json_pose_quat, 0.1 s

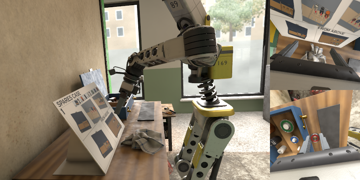R 391 -336 113, 0 0 -100, -100 5 0, 31. L 431 276 180, 42 -2 -91, -5 -100 0, 110. Base. Camera 310 1045 403, 7 -98 -19, -100 -5 -6
{"right": {"position": [0.391, -0.336, 0.113], "rotation": [0.002, 0.690, -0.724, 0.000], "gripper": 0.031}, "left": {"position": [0.431, 0.276, 0.180], "rotation": [0.005, 0.976, -0.026, 0.217], "gripper": 0.110}, "base": [0.000, 0.000, 0.000]}

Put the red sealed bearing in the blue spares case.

{"right": {"position": [0.438, -0.307, 0.113], "rotation": [0.000, 0.690, -0.724, 0.000], "gripper": 0.021}, "left": {"position": [0.431, 0.276, 0.181], "rotation": [0.005, 0.976, -0.026, 0.218]}}
